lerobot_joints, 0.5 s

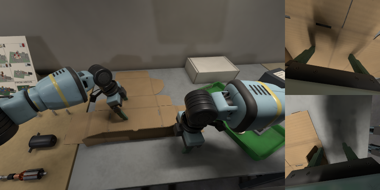R joints 105 46 -97 127 77 -83 -8, 373 -175 27, 0 0 -100, -100 -1 0, 63. L joints 98 22 -83 77 88 -71 -37, 563 42 17, 0 -35 -94, 100 0 0, 109. Torso joints 435. Base. Head -5 46. Camera 177 -7 497, 69 -6 -72, -9 -100 0
{"right_j1.pos": 104.8, "right_j2.pos": 46.3, "right_j3.pos": -97.1, "right_j4.pos": 127.4, "right_j5.pos": 76.8, "right_j6.pos": -83.2, "right_j7.pos": -8.4, "right_grip.pos": 57, "left_j1.pos": 97.5, "left_j2.pos": 21.9, "left_j3.pos": -83.5, "left_j4.pos": 77.3, "left_j5.pos": 87.7, "left_j6.pos": -70.6, "left_j7.pos": -37.5, "left_grip.pos": 99, "t1.pos": 434.6, "forward.pos": 0.0, "left.pos": 0.0, "turn_left.pos": 0.0, "pan.pos": -5.0, "tilt.pos": 46.1}

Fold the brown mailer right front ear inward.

{"right_j1.pos": 104.8, "right_j2.pos": 38.8, "right_j3.pos": -95.3, "right_j4.pos": 117.3, "right_j5.pos": 78.6, "right_j6.pos": -83.6, "right_j7.pos": -11.0, "right_grip.pos": 67, "left_j1.pos": 96.5, "left_j2.pos": 21.7, "left_j3.pos": -84.3, "left_j4.pos": 77.4, "left_j5.pos": 86.3, "left_j6.pos": -69.1, "left_j7.pos": -37.2, "left_grip.pos": 100, "t1.pos": 433.9, "forward.pos": 0.0, "left.pos": 0.0, "turn_left.pos": 0.0, "pan.pos": -5.0, "tilt.pos": 46.1}
